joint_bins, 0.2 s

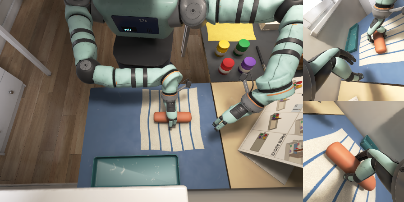R joints 106 6 -78 83 80 -106 127, 494 189 775, 0 0 -100, 99 14 0, 38, tips 14 14 105, 18 65 105, 4 65 106. L joints 70 107 -51 107 141 -60 -17, 524 363 886, 0 -1 -100, -68 73 -1, 40, tips 13 -13 104, 18 -65 105, 4 -65 105. Torso joints 104. Base. Camera 719 161 1471, -39 -9 -92, -12 99 -4

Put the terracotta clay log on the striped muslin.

127 128 128 127 127 129 127 74 126 112 137 128 139 133 128 134 130 129 122 128 124 129 124 125 126 128 128 128 128 128 128 128 128 128 128 128 128 128
